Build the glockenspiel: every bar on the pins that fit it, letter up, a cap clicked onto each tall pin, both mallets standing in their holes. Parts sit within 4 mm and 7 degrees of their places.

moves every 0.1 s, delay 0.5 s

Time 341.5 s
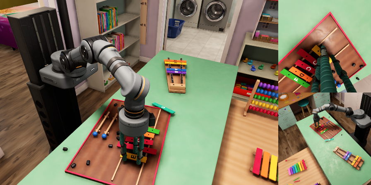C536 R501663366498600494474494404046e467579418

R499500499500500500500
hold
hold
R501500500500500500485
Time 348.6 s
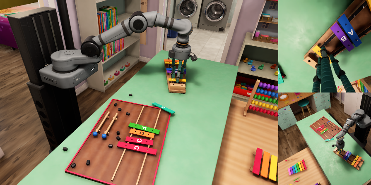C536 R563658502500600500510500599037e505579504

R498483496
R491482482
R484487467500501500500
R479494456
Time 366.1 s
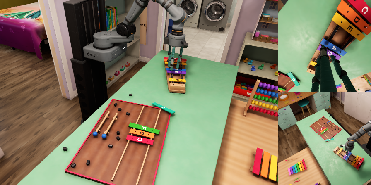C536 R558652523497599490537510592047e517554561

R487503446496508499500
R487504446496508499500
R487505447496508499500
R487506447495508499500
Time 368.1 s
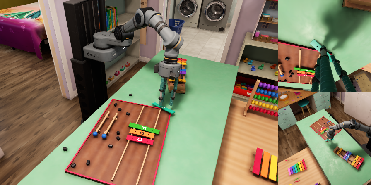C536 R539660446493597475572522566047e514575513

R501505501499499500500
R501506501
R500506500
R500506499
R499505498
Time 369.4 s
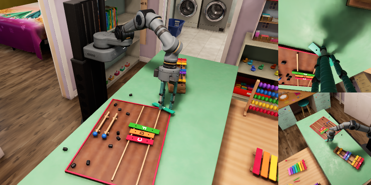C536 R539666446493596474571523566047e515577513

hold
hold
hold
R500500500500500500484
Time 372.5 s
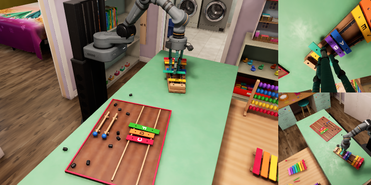C536 R560652517499600493505507600037e518555554

R500501501501450500500
R500500499501446500500
R500500500500445500500
R500500500500445500500
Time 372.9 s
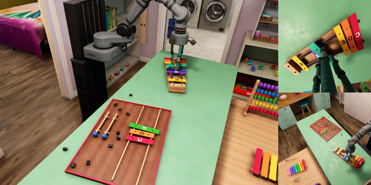C536 R566651536500600498486501599037e519554563

R500500500500445500500
R500499499500446500500
R500499500500446500500
R500500500500445500500
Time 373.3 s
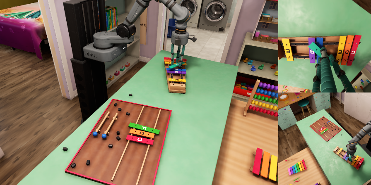C536 R566652538500600500428500570037e519553562

R500500500500445500500
R500500500500445500500
R500500500500445500500
R500500500500445500500
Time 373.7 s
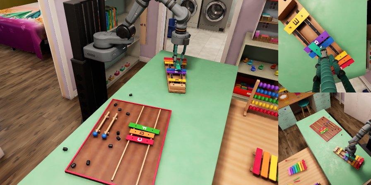C536 R567652538500600500400500495037e518552559

R500500500500457500500
R500500500500479500500
hold
hold
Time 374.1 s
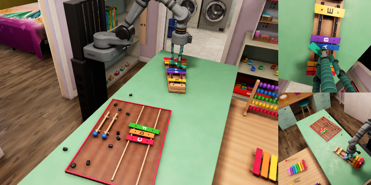C536 R566652538500600500435500424037e517552557

hold
hold
hold
hold
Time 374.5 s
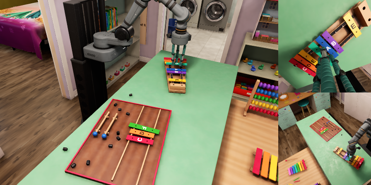C536 R566652538500600501489501401037e517552555

R500501501499499501500
R500503501
R500505502500499502500
R500506502500500502500
R500506501
R500506500
R500505500
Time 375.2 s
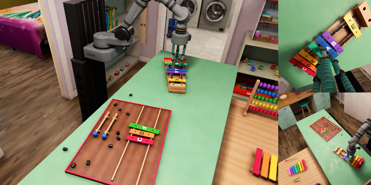C536 R566652538499600500490500401037e517552555

R500505500
R500506500
R500506500
hold
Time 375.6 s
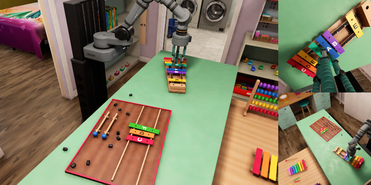C536 R567655539497600500490499400037e519553555

hold
R500501500500500501510
R500501500500500501509
hold
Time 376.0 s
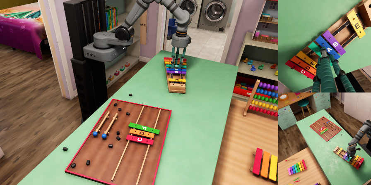C536 R566657539497600500490500400037e520554555

hold
R500499500
R500492500
R500485497
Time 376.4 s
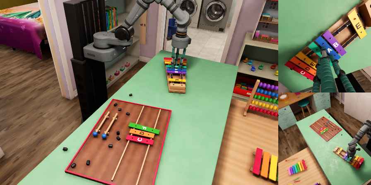C536 R567658539497600500490499400038e521554555

R495483483
R490487467500501500500
R487494455501502499500
R485500451501503499500
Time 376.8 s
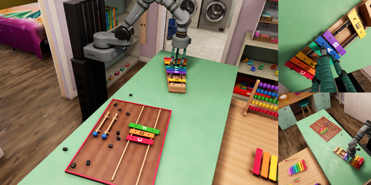C536 R566658539497600500490499400046e521554555

R485502450500503500500
R485502451500502500500
R485501450500502500500
R485501450499503499500
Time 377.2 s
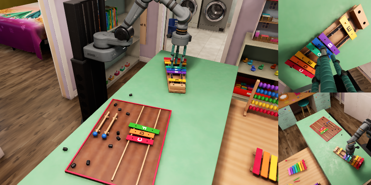C536 R565651532497600499490499401047e517553552

R485501450499503499500
R486501451
R485503451500502500500
R485505451500503500500
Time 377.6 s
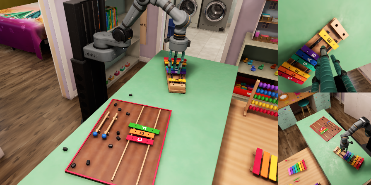C536 R558652511498600501486501401046e514555539

R485506451500503499500
R486507452499503499500
R486509454
R488509459500502500500
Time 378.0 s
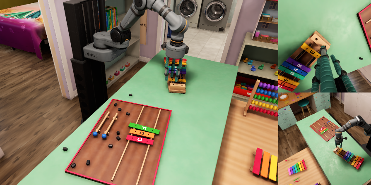C536 R552652490499600501483501402046e511559526

R491508470
R495507481499501499500
R499503492
hold
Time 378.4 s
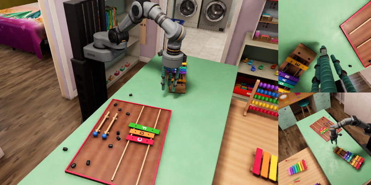C536 R545654469499600501478501402047e509567511

hold
R500500500
hold
B500494500
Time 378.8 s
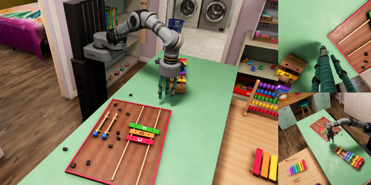C536 R541658456499600502476502403047e507575501

B500483500
B500471500
B500460500
B499451500
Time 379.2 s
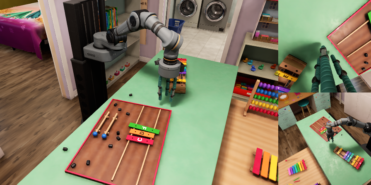C536 R541658455500600501476501403046e507575501

B499444500
B500438500
B500435500
R500501499 B500434500
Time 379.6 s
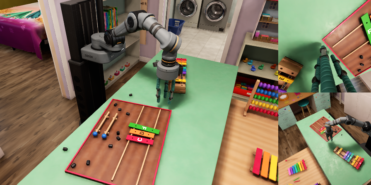C536 R538658448500600501476501403047e504575495

B500435499
B500439499
B500445500
B500453500
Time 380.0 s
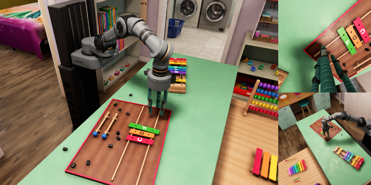C536 R526658425500600501476501403047e493575474

B500462500
B500473500
B500484500
hold
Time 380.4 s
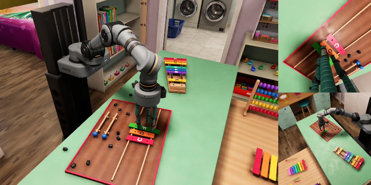C536 R513658400500600501476501403047e480575449

hold
hold
hold
hold
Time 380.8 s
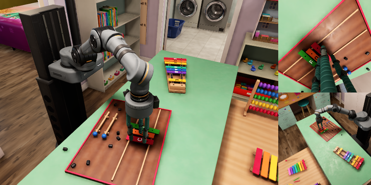C536 R506658387500600501476501403047e472575434

hold
hold
R502500503
R504500505
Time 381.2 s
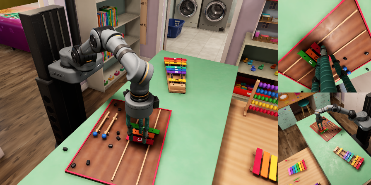C536 R506658387500600501476501403046e472575433

hold
hold
hold
hold
hold
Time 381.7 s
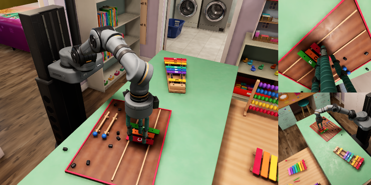C536 R506658387500600501476501403047e472575433

hold
hold
R500500500496500501500
R500500500491500502500
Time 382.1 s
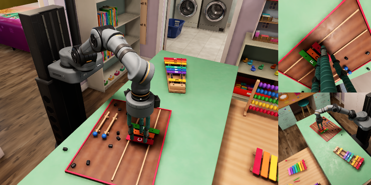C536 R507658388500600501476501403047e472575434

R500500500487500503500
R500500499484501504500
R500501499485501504500
R501501499487500503500
R500503499
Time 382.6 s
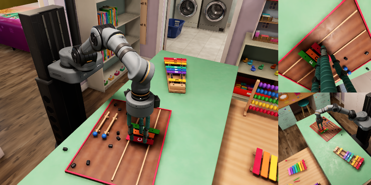C536 R507658388499600497476497403047e473573435

R500505500
hold
R500503501
R501502504501500500500
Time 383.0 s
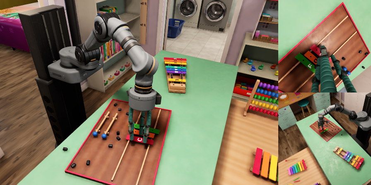C536 R507659388494597476476475406046e475566445

R501502505504500499500
R500503502509500498500
R499505498515500497500
R499507496518500496500
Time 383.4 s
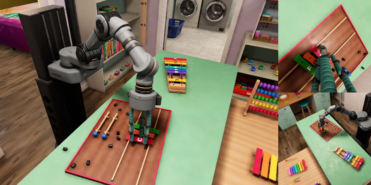C536 R507660387493596472477471407047e476565448

R499507497517500495500
R500504499510500496500
hold
hold
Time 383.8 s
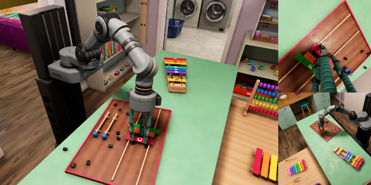C536 R507661389495598481476480405047e476566445

R500500500500500500500
hold
hold
R500500500500500500484
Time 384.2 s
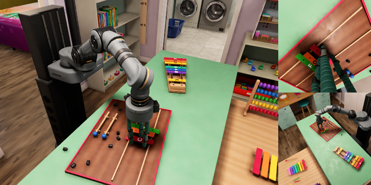C536 R507664388500600501475501403047e473575433

hold
hold
hold
hold
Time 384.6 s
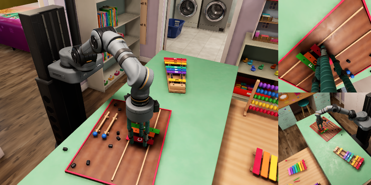C536 R507663388500600501475501403047e473576433

hold
R500499500
R501491502500501500500
R503483506500503500500
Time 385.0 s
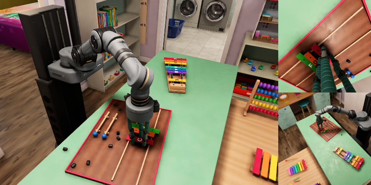C536 R507663388500600501475501403038e473576433

R509481520500508500500
R515485535500514500500
R520490545500517500500
R521494549501518501500
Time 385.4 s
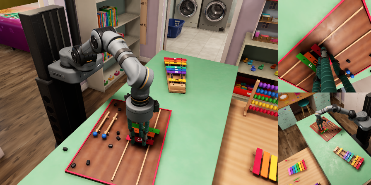C536 R507663388500600501475501403037e473576433

R521497549501519501500
R521498549501519500500
R522498549501519500500
R522497549500518500500
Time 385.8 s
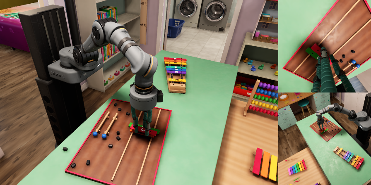C536 R512656398501600500461500408037e474569440

R522498549500518500500
R521498549501519500500
R521497548501519500500
R521498549501519500500
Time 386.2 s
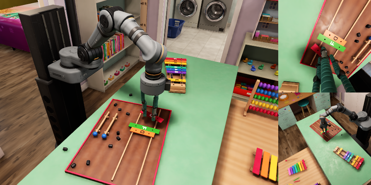C536 R521655419500600500437500422037e479562455

R521498549501519500500
R521498549501519500500
R522498549500518500500
R522498549500518499500
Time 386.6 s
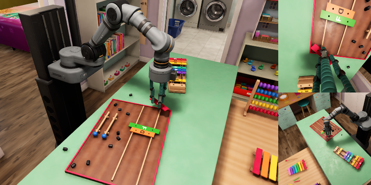C536 R530654440500600500418500443037e484559469

R521497549501519499500
R521497549501519500500
R521498549501519500500
R521499549500519500500
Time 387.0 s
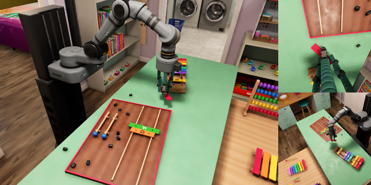C536 R539653461500600501405500468037e489558482

R521498549500519499500
R521497549500518499500
R521498548501518500500
R520500546501518500500
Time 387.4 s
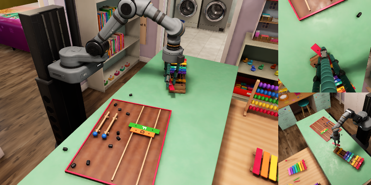C536 R548652482500600501400500495037e494559494

R517502539500515500500
R513503529500514499500
R507502515501528499500
R502501505501545499500
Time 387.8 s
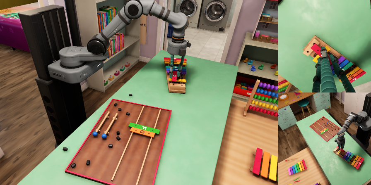C536 R557651503500600500403500523037e500563507

R500500500501554500500
R500500500500555500500
R500500499500555500500
R500500499500551500500
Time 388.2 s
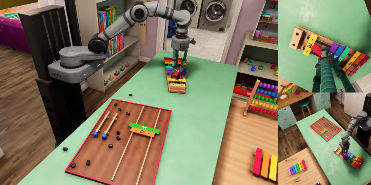C536 R564652518500600500412500547037e506569517

R500500499500532500500
R500500500
R500500500500502501500
hold
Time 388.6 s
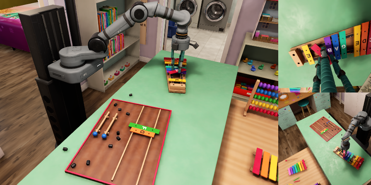C536 R564652519501600500471500596037e506570519

R500500500500500500500
hold
R500499500
hold
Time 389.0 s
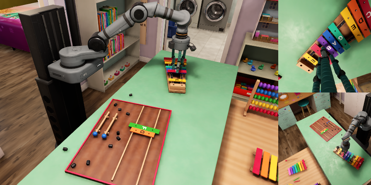C536 R564652518501600500509500600037e506571521

hold
hold
hold
R501502499
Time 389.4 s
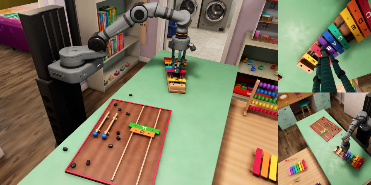C536 R564652519500600500510500600037e506571520

R501504498500500501500
R502505498
R501506499
R500506501
R500505501
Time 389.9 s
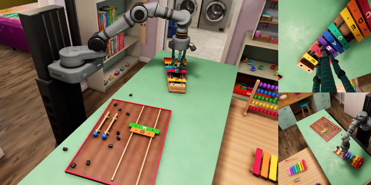C536 R564652518500600500510500600037e506571520

R500505500
R500506499
R500506500
R500505500
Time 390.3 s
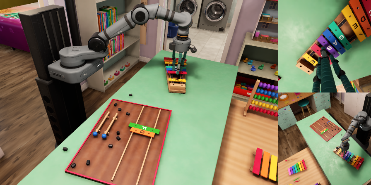C536 R565654518499600500510500600037e507573520

R500504500
hold
hold
R500500500500500500510
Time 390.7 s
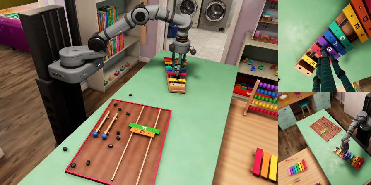C536 R565657518499600500510500600037e508574520

R500500500500500500509
hold
hold
hold
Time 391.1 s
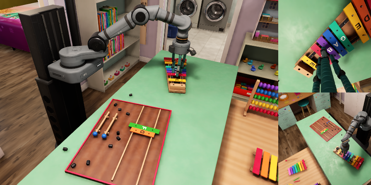C536 R565658518499600500510500600037e508574520

R500493499
R499484498
R493482485500501500500
R485487468500503500500
